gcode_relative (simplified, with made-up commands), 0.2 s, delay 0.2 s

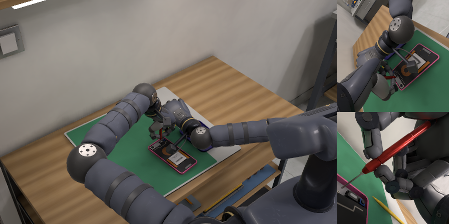R 718 37 835, 77 -5 -64, 62 31 72, 0, tips 35 65 102, 21 42 64, 5 40 64, -10 38 59, -22 38 55. L 593 111 847, 4 24 -97, -24 95 22, 0, tips 17 -36 107, 19 -57 108, 6 -45 63, -10 -43 56, -22 -42 51. Base. Camera -283 470 1796, 69 -31 -66, -39 -92 2

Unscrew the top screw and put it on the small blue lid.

T2 G91 G1 X-0.3 Y-0.4 Z-0.7 A-0.1 B0.1 C-10.8 S0.0
